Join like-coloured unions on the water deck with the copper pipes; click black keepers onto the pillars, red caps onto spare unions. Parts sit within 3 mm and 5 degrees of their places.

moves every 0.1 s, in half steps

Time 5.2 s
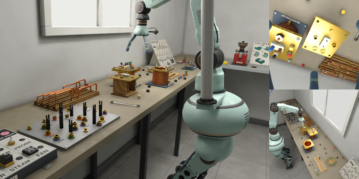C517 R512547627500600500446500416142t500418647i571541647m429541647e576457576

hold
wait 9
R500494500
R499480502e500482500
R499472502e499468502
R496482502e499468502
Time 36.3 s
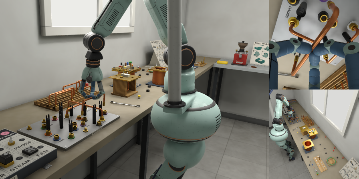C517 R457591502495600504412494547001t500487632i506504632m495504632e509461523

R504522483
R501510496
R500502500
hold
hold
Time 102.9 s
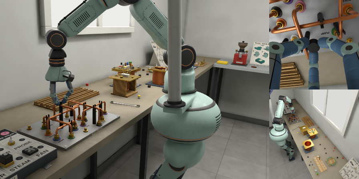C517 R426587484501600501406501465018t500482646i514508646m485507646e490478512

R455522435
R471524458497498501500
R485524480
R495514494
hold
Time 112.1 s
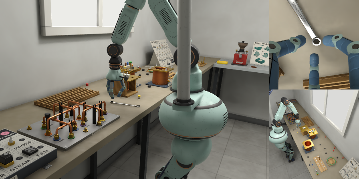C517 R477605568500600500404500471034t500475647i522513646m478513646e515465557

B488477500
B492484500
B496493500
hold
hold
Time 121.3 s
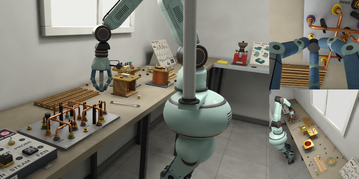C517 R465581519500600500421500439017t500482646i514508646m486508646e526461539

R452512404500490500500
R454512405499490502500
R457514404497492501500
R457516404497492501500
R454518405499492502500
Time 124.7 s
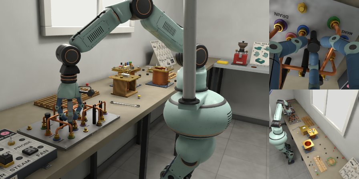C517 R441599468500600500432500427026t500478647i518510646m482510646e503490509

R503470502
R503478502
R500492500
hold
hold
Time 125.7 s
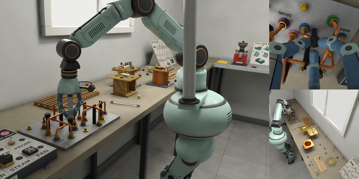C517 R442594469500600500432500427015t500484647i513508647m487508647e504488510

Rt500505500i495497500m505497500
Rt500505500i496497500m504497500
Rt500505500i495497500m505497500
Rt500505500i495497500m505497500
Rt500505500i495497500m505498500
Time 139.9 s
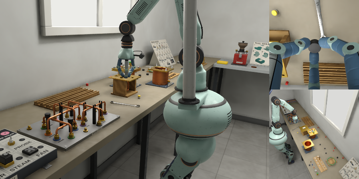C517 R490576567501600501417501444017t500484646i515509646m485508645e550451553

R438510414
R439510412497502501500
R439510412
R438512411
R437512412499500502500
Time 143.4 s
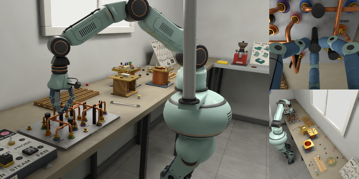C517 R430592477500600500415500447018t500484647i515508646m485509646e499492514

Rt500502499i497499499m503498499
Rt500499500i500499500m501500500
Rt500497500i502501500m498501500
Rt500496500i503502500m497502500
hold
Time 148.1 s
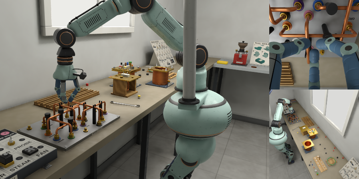C517 R435584485499600500416499446020t500480645i515509645m486509645e504484518

R554488581499498497500t500490502
R556488588m495502501
R557488586500496500500
R557488586
R556488588501498498500
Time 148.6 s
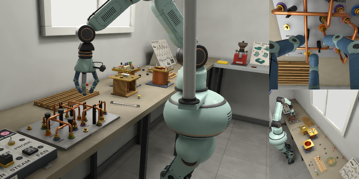C517 R451581508499600499417499444036t500474647i523513646m477513647e516469532

R558488589501498498500t500501500i499499500m501500500
R556488588501496498500
R556488588
R556488588501498498500
R555488586501498498500
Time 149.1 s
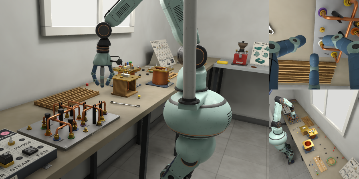C517 R467578532500600499418499442034t500475647i522512646m478513647e529459544

R556488588501496498500
R555488586
R556488588503498499500
R556490588503498499500
R556488588501498498500
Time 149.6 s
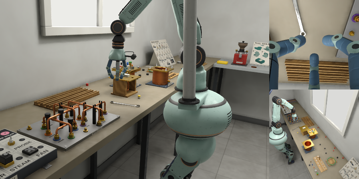C517 R482575556499600499420499440034t500475647i522512646m478513647e544453551

R555488586501498498500
R555488586501496498500
R556488588
R555488589503498499500
R553488588503498499500
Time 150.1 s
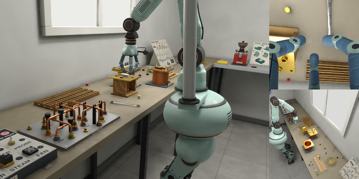C517 R498572580499600499422499438034t500475647i522512646m478513647e555450554

R555488586501496498500
R549490577
R537492562
R523496540
hold
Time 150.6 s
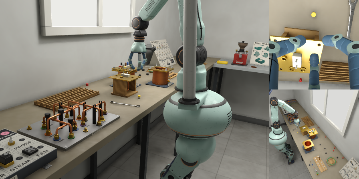C517 R508570596500600499423499437034t500475647i522512646m478513647e558450555

hold
hold
hold
hold
R499500502
hold
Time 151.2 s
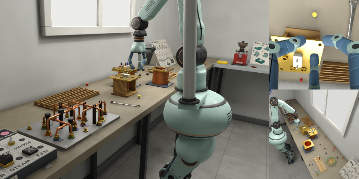C517 R508570597500600500422500437034t500475647i522512646m478513647e558450555

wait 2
B500499500
B499494500
B497486500
B495479500
B494473501
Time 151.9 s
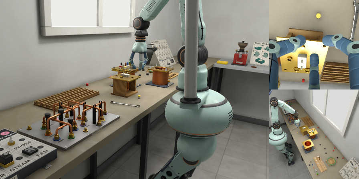C517 R511570600500600500422500437034t500475647i522512646m478513647e561450559

B493470501
B492468500
B492467500
B493468500
B493471501
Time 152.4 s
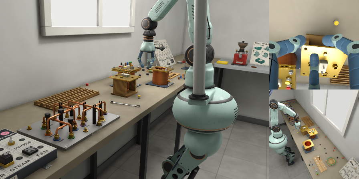C517 R524570614500600500423500437034t500475647i522512646m478513647e573450572

B494476501
B496482500
B497488500
hold
hold
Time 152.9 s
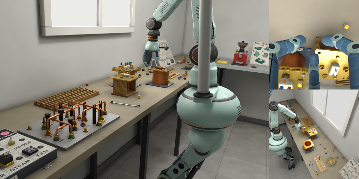C517 R530570621500600500423500437034t500475647i522512646m478513647e579450579

hold
R498500499
hold
hold
hold
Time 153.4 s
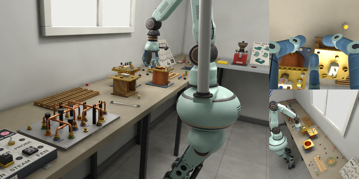C517 R529570621500600500423500437034t500475647i522512646m478513647e579450579

hold
R518500527
R537502555500498500500
R552502572
R558502581500498500500
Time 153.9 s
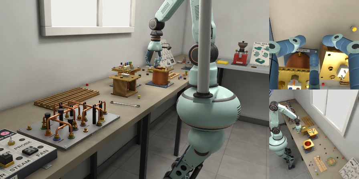C517 R536570630500600499423499436034t500475647i522512646m478513647e579450581

R561502588500496500500
R562502589
R562504589501498498500
R562504589501498498500
R562502589503496499500
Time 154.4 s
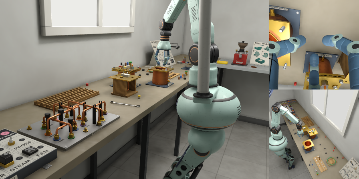C517 R553570655499600498425499434034t500475647i522512646m478513647e577453593

R561502588
R561504588502498497500
R562504589501498498500
R562504589501496498500
R562506589
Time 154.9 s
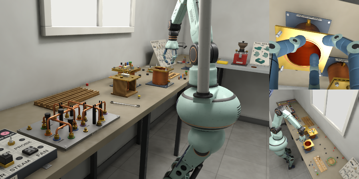C517 R570571679500600499427499432034t500475647i522512646m478513647e580458609

R561508588503498499500
R561512588503496499500
R559520587
R558530584501498498500
R555542579500498500500
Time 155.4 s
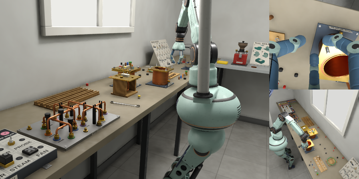C517 R587576703500600499429500430034t500475647i522512646m478513647e586470628

R551552577
R551556577503498499500
R553558575503496499500
R553558575
R551556574503498499500
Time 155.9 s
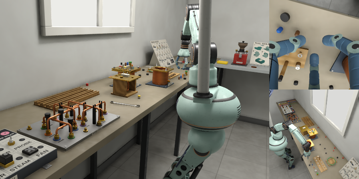C517 R601590724500600499430499428034t500475647i522512646m478513647e594489647

R548554572
R542550563501498498500
R530540545
R515528525
R505514511
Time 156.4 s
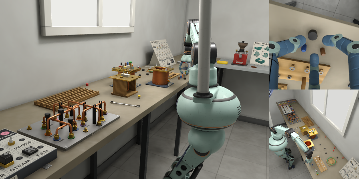C517 R611602738500600499432499427034t500475647i522512646m478513647e600510657

hold
hold
R500500500
R500504500
R500518500502500501500
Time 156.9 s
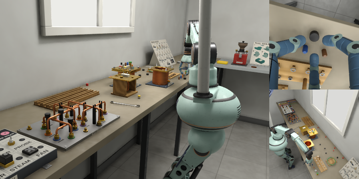C517 R611603738500600500431500427034t500475647i522512646m478513647e600511658

R500532500
R500534500
R500532500
R498526499
R498520499
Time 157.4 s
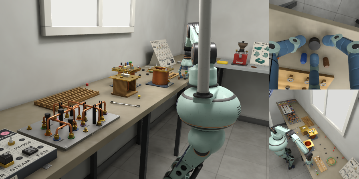C517 R611611738500600500431500427034t500475647i522512646m478513647e600515659

R500510500
hold
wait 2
Rt500505500i491495500m509495500
hold
Rt500505500i496498500m504497500
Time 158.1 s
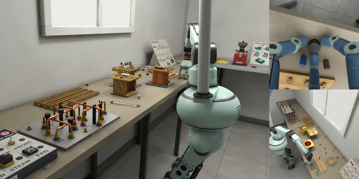C517 R611613738500600500431500427024t500479647i516509647m484510647e600516659

Rt500505500i497498500m503498500
Rt500501500i499500500
Rt500503498i494497497m506497497
Rt500505497i492495496m509495495
hold
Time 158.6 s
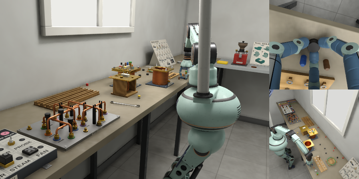C517 R611612738500600500431500427018t500482646i514508646m486508646e600516659

R500498500m507496497
R500492500i493497497
R498478496m506496497
R494460491
R480446476
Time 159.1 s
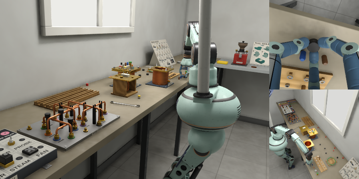C517 R611608737500600500431500427018t500482646i514508646m486508646e600511658

R463440455
R452436440500502500500
R447436432
R446436431497502501500
R442436429497502501500
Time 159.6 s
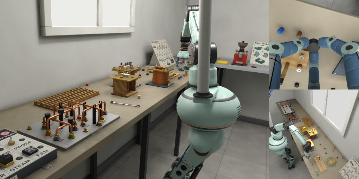C517 R598591721500600501430500428018t500482646i514508646m486508646e592487645

R444438430
R444438427497502501500
R442442426497504501500
R442446426
R439454423500502500500
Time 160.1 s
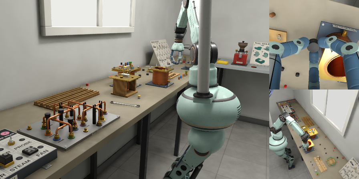C517 R582575701500600501429500430018t500482646i514508646m486508646e584468626

R434464420
R433478417497504501500
R433492415
R433502415497502501500
R433508415497502501500
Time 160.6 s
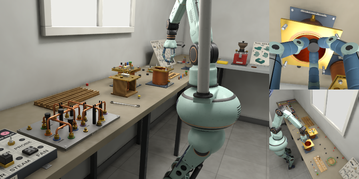C517 R564570678500600501427501431018t500482646i514508646m486508646e578458608

R433508415499504502500
R433506415
R433504415499502502500
R433502415498504499500
R433502415
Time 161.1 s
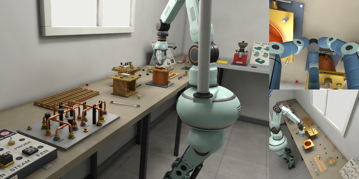C517 R547571657500600501425501434018t500482646i514508646m486508646e575454594

R432500416499502502500
R430500415499502502500
R431500413499504502500
R433502415
R431502413499502502500
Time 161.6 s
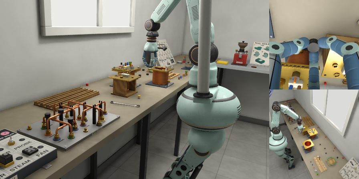C517 R529572633500600501423501436018t500482646i514508646m486508646e574452585

R432502416497502501500
R432500416497504501500
R430502415i493496497
R428504414499502502500
R430504415499502502500
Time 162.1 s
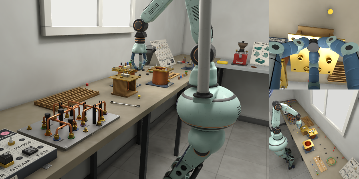C517 R508572607501600501422501438017t500482646i514507646m486508646e568453581

R430506415499504502500
R430508415
R429512412497502501500
R430514415497502501500
R430516415499504502500
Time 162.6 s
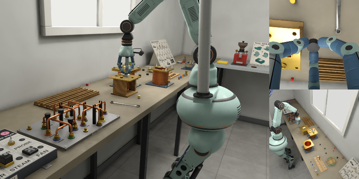C517 R490575583501600501420501440017t500482646i514507646m486508646e556457577

R430518415
R430520415499502502500
R430520415499502502500
R430522415499504502500
R431524413
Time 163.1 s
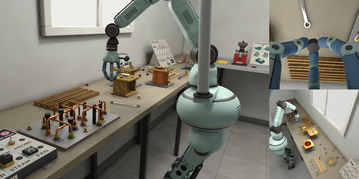C517 R471580560501600501418501443017t500482646i514507646m486508646e540466568

R431524413497502501500
R432522416497502501500
R432522416499504502500
R432522416
R433524415499502502500
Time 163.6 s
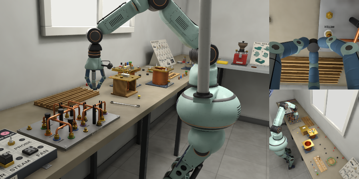C517 R452586536501600500417501445017t500482646i514507646m486508646e524480556

R433524415499502502500
R433522417499504502500
R435522421
R441520427499502502500
R455520445
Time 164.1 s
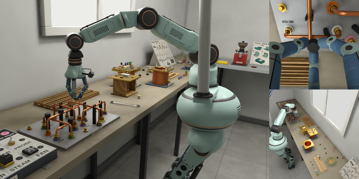C517 R436591516501600500415501447017t500482646i514507646m486508646e512504543

R474522470t500504498i493495496m506495496
R489518488
R498508496
hold
hold
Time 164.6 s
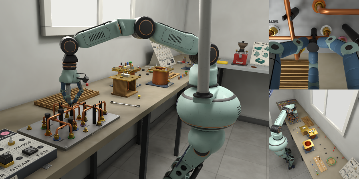C517 R432595509500600500415500447018t500481646i514506646m486506646e510512540

Ri494497497m506497497
R500502500
R499506497501500503500
R501510496
R501510498
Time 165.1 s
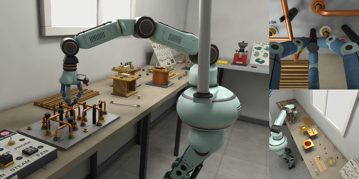C517 R432596509499600500415499447018t500481646i514506646m486507646e510511540

R500512500
R499512502
R500510500
hold
hold
Rt500504499i495497498m504497498
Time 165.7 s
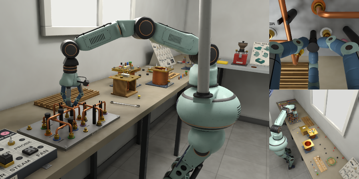C517 R432598509499600500415499447018t500481646i514507646m486507646e510512540

Rt500501499i498499499m502499499
Rt500499500i501501500m499501500
Rt500497500i502501500m498501500
Ri502501500m498501500
hold
R500498500t500501500i502501500m498501500
R502482501t500501500i502502500m498502500
